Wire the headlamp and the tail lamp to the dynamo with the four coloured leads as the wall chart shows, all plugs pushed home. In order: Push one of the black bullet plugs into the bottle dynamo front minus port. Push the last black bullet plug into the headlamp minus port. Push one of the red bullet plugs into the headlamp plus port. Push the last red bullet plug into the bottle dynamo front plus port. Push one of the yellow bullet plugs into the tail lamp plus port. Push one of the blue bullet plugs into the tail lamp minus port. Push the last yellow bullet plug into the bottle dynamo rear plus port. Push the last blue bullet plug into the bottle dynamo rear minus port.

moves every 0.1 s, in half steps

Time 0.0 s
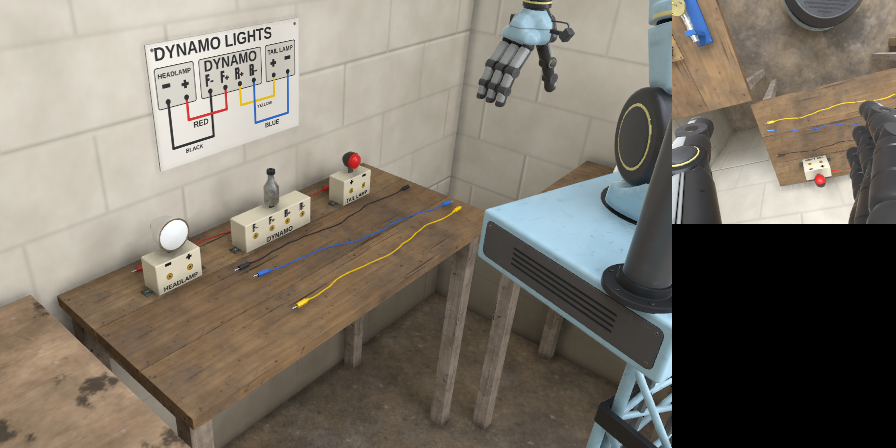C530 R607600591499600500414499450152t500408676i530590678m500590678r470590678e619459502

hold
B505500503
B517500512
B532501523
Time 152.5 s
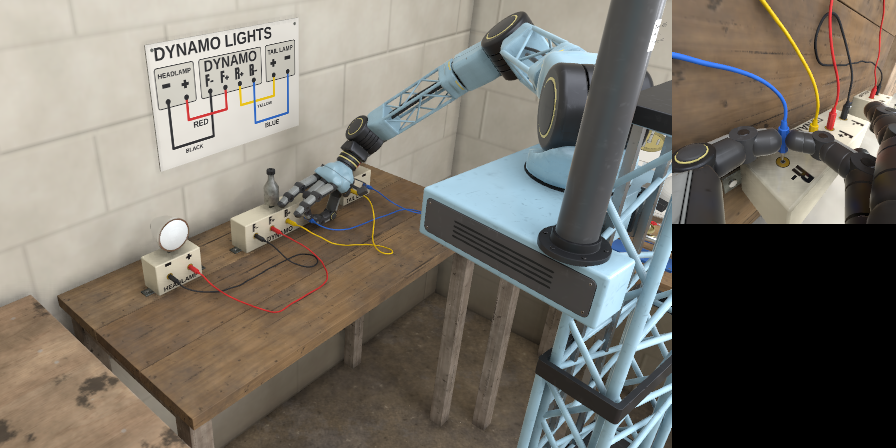C530 R485698607447569451455428447003t500485657i530594676m500511660r470595676e601578598

R486498516
R488498516
hold
hold
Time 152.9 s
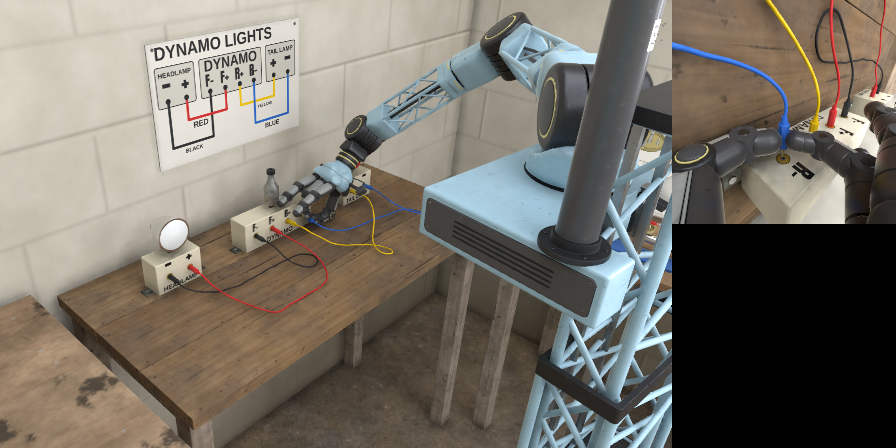C530 R485698608447569451455428447003t500485657i530594676m500512660r470595676e600578598

hold
R497498506
R506498499
R520500485500500498500
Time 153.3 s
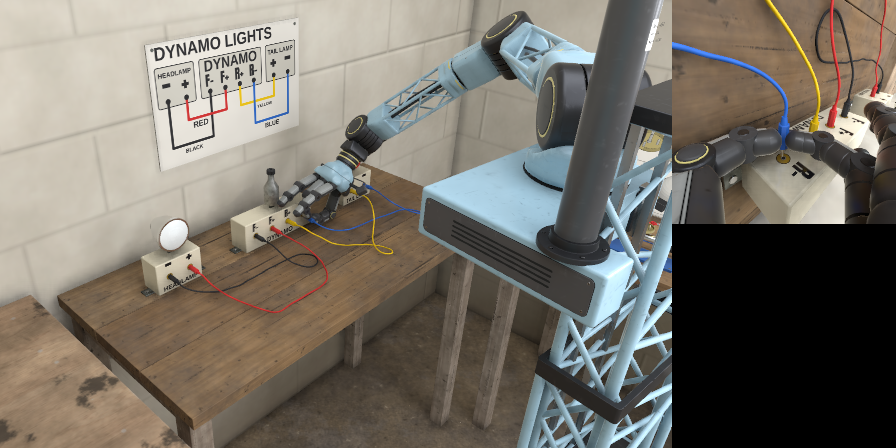C530 R485698608447569451455428447003t500485657i530594676m500511660r470595676e601578598

R536500467
R547498457498498498500t500515491m500475483r500499500
R549498457
R543498462
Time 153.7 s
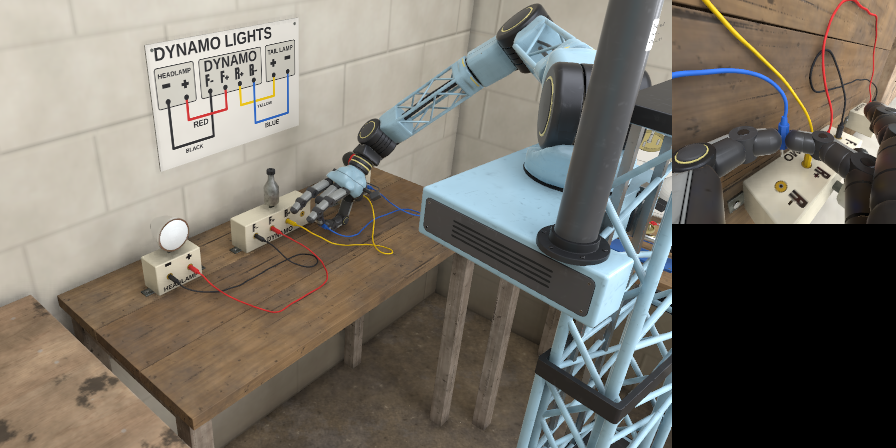C530 R495698599448570450455428447003t500485657i530594676m500511660r470593676e609574598

R536500467498498498500t500516490m500474482r500501500
R522500481
hold
R500500500500498500500t500516489m500473480
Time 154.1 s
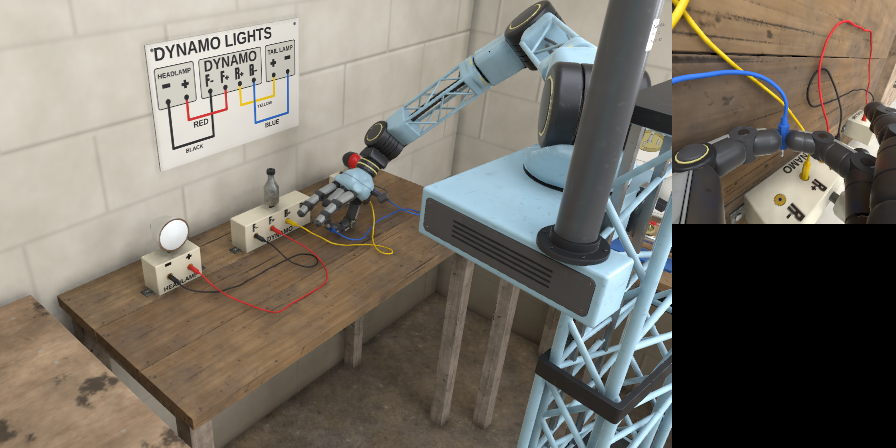C530 R499698596449569450455428447003t500485657i530594676m500511660r470595676e613572597

hold
R501498496
R514494486
R527490472502500498500e530484496
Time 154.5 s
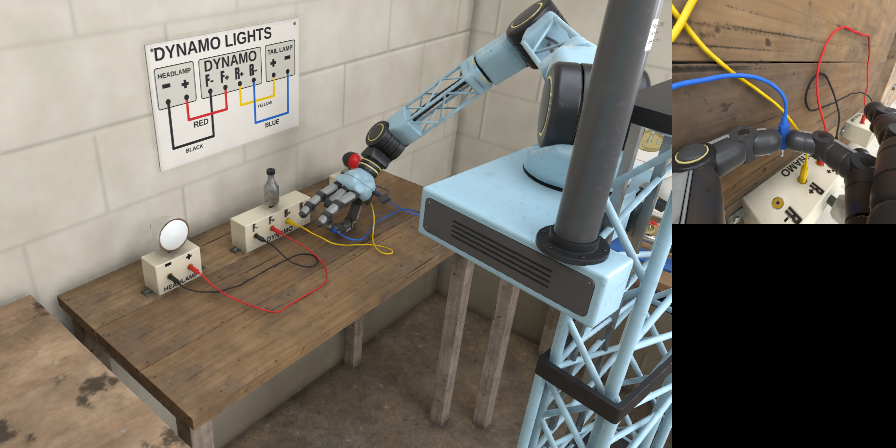C530 R500697595449569449455428447003t500485657i530594676m500511660r470595676e614571597

R529488460511502492500e522450495
R523490448522502485500e481408496
R517490443526500480500t500517488m500472479e445382495
R513492450524500481500e426388492
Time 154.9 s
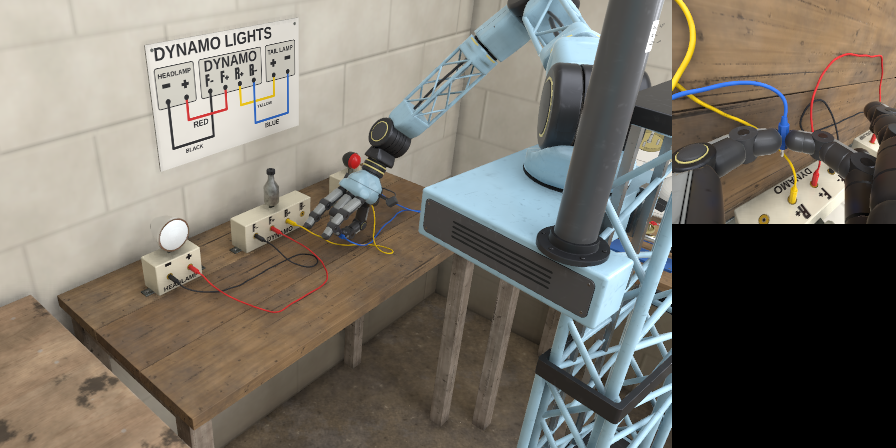C530 R506695583457582461447443438003t500485657i530594676m500511660r470595676e612554596

R513498462522502483500
R512502466518500485500
R508502467518500485500
R508502469518500485500
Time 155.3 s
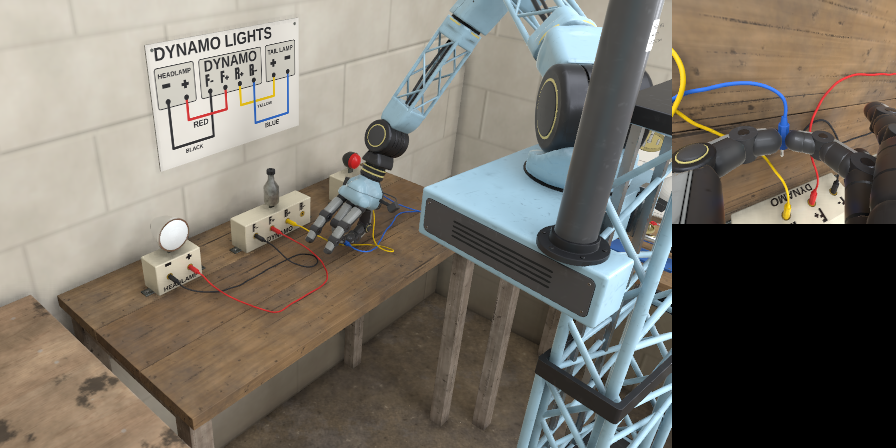C530 R509696577465589473442456432003t500485657i530594676m500511660r470595676e594536593

R506502469518500485500
R506504471517500488500
R507510475517500488500
R507514477517500488500
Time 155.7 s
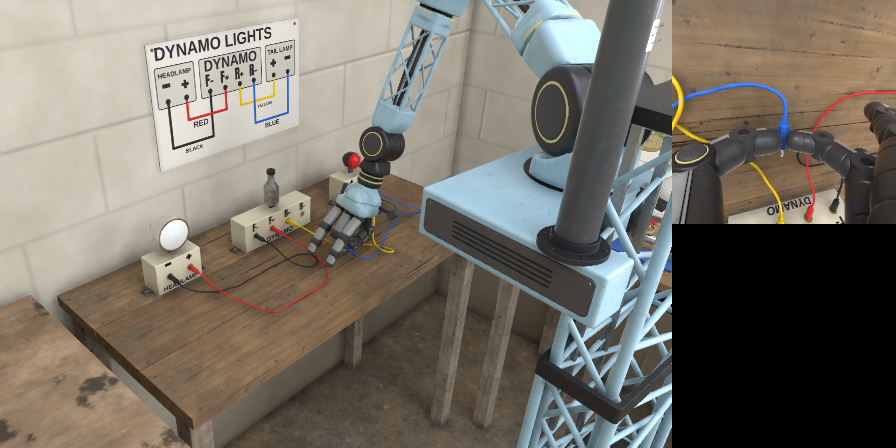C530 R511698570474595486438472427003t500485657i530594676m500511660r470595676e570524585

R505516479515500488500
R507516479515500488500
R507516479517500488500e379488438
R506516481517500488500e389494438
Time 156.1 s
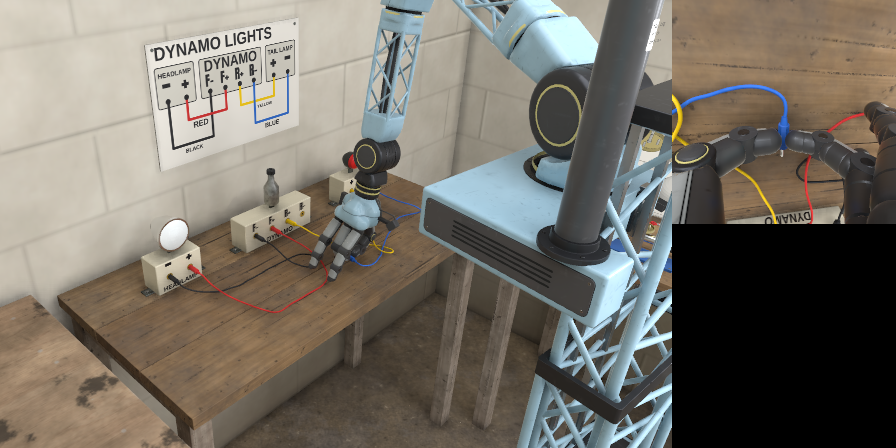C530 R512702566481598496436485425003t500485657i530594676m500511660r470595676e546520575

R504522485e422510460
R503526494e457520484
R502518498e481516494
R502508500e492506497
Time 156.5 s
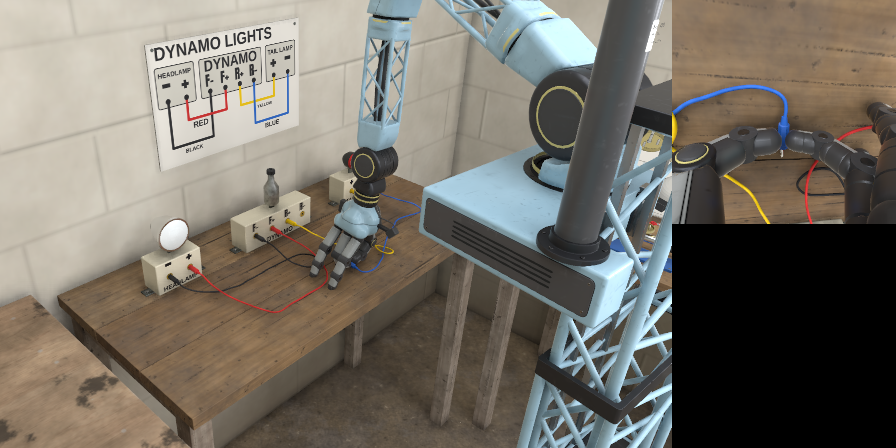C530 R513705565483599498435487425003t500485657i530597675m500511660r470595676e537522571

R500506498e485504492
Re483502490
hold
hold
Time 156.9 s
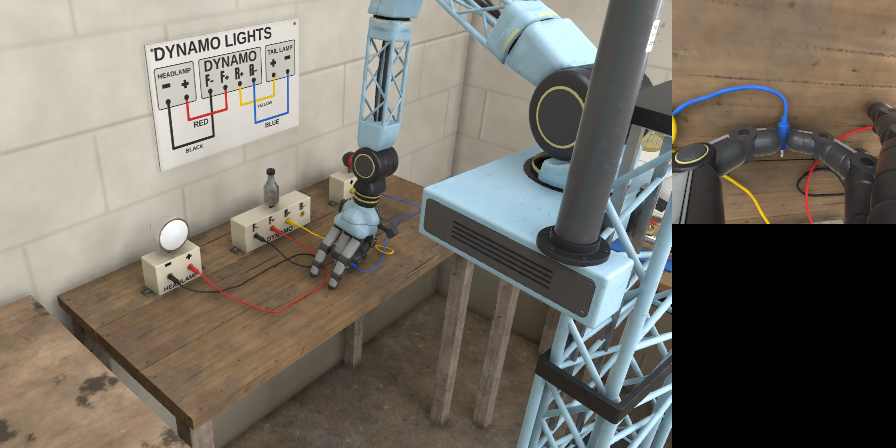C530 R513705565483599498435487425003t500485657i530597675m500511660r470595676e538523571

R500500500500500500500
hold
hold
hold
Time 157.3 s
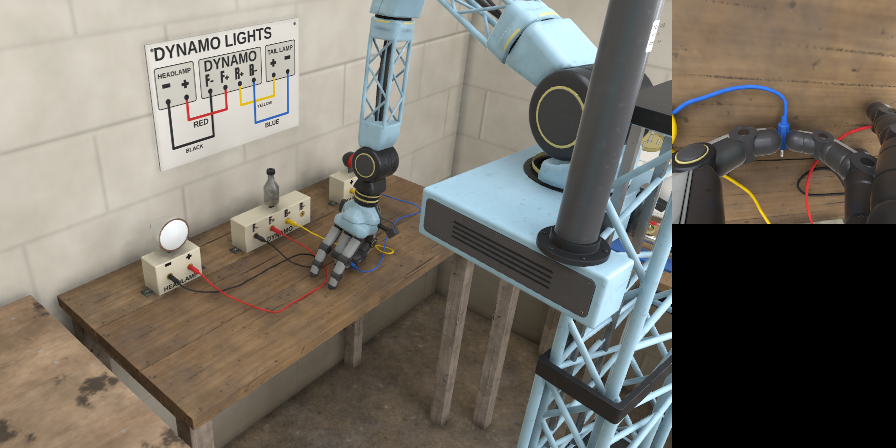C530 R513705565483598497435486425003t500485657i530596675m500511660r470595676e539523572

hold
hold
hold
hold
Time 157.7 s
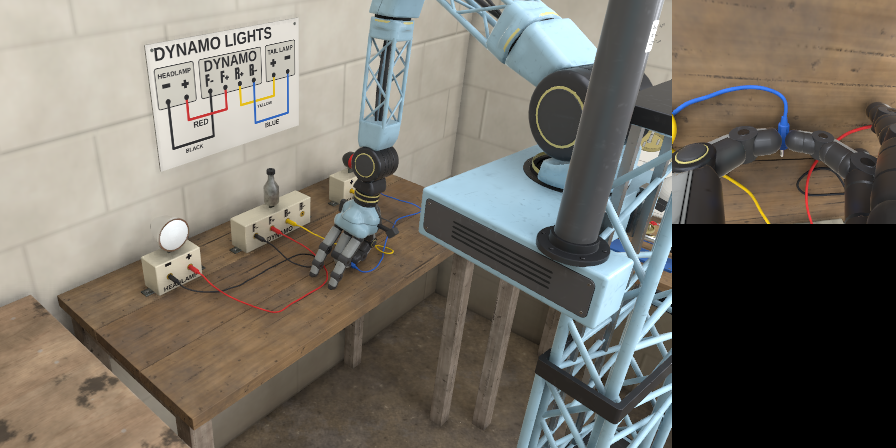C530 R513705565483598497435486425003t500485657i530596675m500511660r470595676e539523572

R500500500500500500500
hold
hold
hold
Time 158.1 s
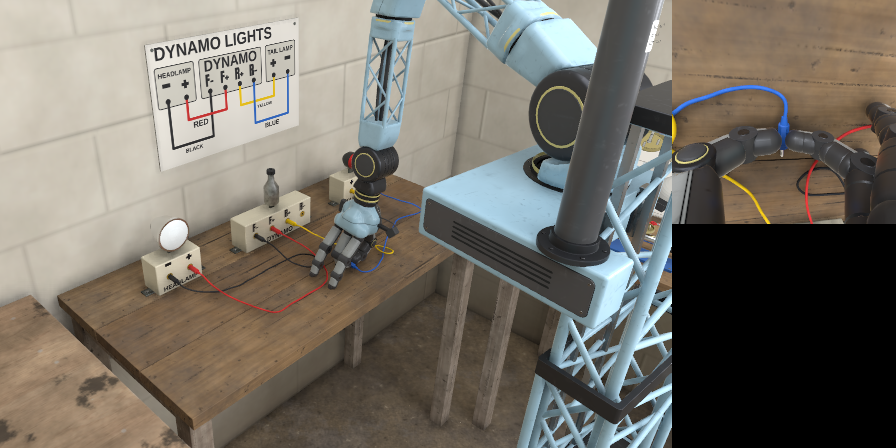C530 R513705565483598497435486425003t500485657i530596675m500511660r470595676e539523572

Rt500513492m500478486
Rt500505497i500499500m500492496
Rt500499500i500501500m500499500
Ri500501500m500501500
Rt500499500i500500501
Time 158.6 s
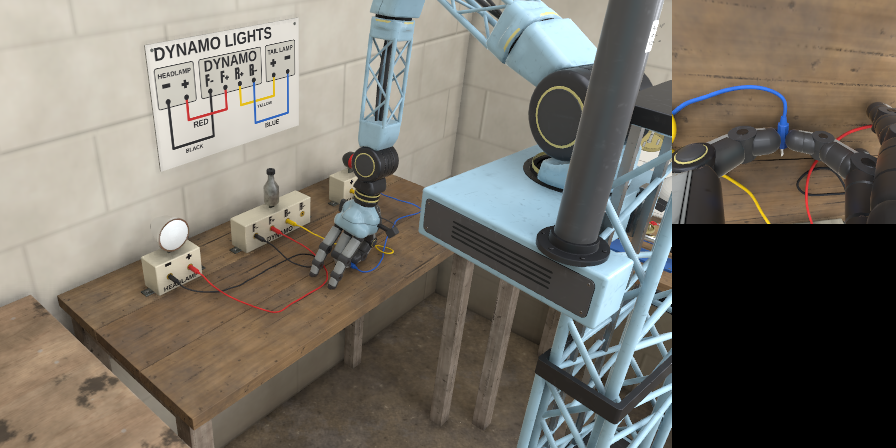C530 R513705565483598497435486425004t500484658i530597675m500512661r470595676e539523572

Rt500499500i500499500m500501500
Rt500496500i500499500m500503500
Rt500493500i500509495m500508500r500510495
Rt500492500i500516491m500509500r500519489
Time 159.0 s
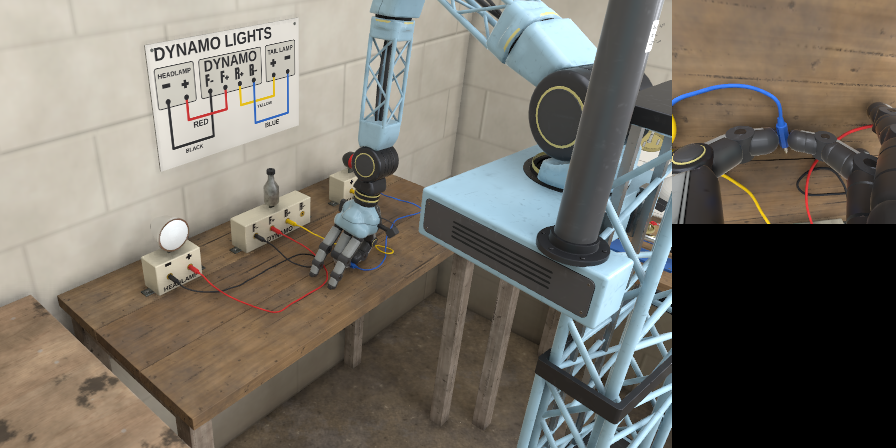C530 R513705565483598497435486425010t500481658i530598674m500515660r470596676e539523572

Ri500519488r500520488
Rt500497500i500516489r500519487
Ri500512491r500513491
Ri500508494r500509493
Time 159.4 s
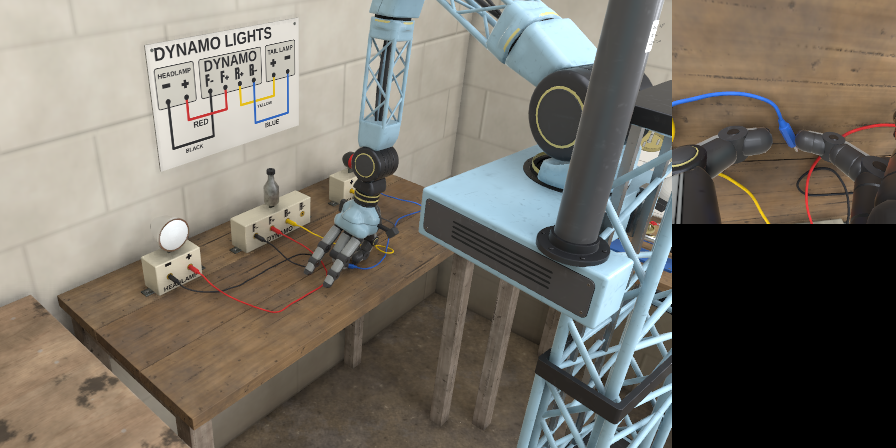C530 R513705565483598497435486425023t500476657i530619661m500522661r470620661e539523572

Ri500505496
Ri500503497
R503502496507500495500r500501499
R505502495513500490500
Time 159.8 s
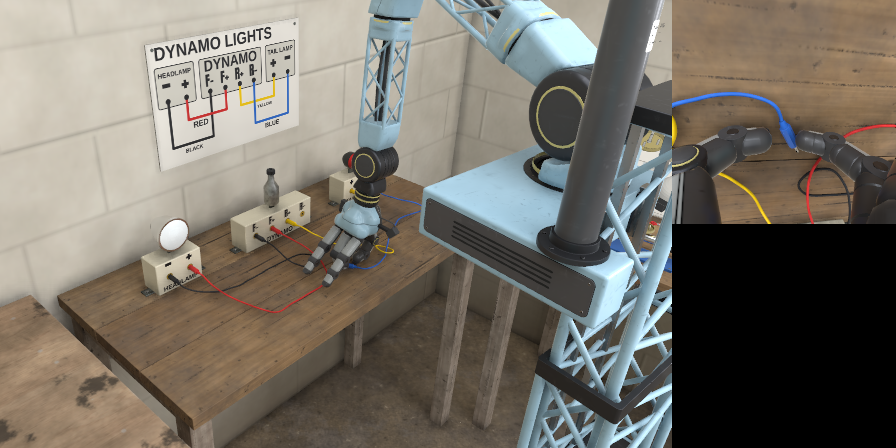C530 R514706565484599499435488425023t500476657i530624657m500522661r470624657e535522569

R501504494515500490500
R504506497511500490500i500501500
R506506501
hold
